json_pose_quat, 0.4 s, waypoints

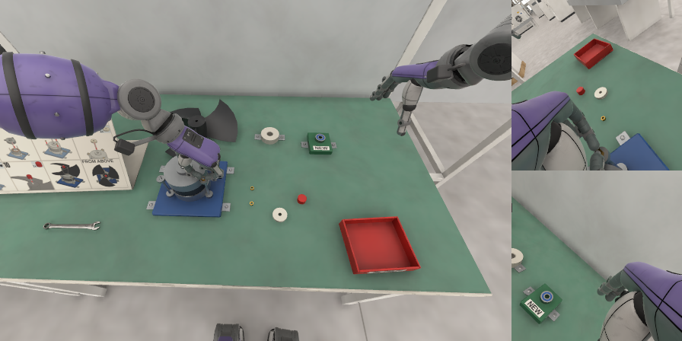R 527 -265 209, 0 0 -100, 97 23 0, 96, tips 15 -12 123, 21 106 124, 4 106 125, -13 107 122. L 391 150 90, -5 6 -100, 4 100 6, 0, tips 18 -35 106, 19 -55 108, 6 -45 63, -11 -43 56. Base. Head 4 55. Camera 114 5 536, 57 4 -82, 8 -100 0
{"right": {"position": [0.527, -0.265, 0.209], "rotation": [0.000, -0.622, -0.783, -0.002], "gripper": 0.096, "thumb": [0.015, -0.012, 0.123], "index": [0.021, 0.106, 0.124], "middle": [0.004, 0.106, 0.125], "ring": [-0.013, 0.107, 0.122]}, "left": {"position": [0.391, 0.150, 0.090], "rotation": [0.028, -0.020, -0.999, -0.029], "gripper": 0.000, "thumb": [0.018, -0.035, 0.106], "index": [0.019, -0.055, 0.108], "middle": [0.006, -0.045, 0.063], "ring": [-0.011, -0.043, 0.056]}, "base": [0.000, 0.000, 0.000], "head": [0.075, 0.962]}

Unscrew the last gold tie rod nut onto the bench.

{"right": {"position": [0.528, -0.265, 0.209], "rotation": [0.000, -0.622, -0.783, -0.001]}, "left": {"position": [0.391, 0.153, 0.089], "rotation": [0.032, 0.279, -0.959, -0.020], "thumb": [0.018, -0.040, 0.104], "index": [0.020, -0.049, 0.105]}}
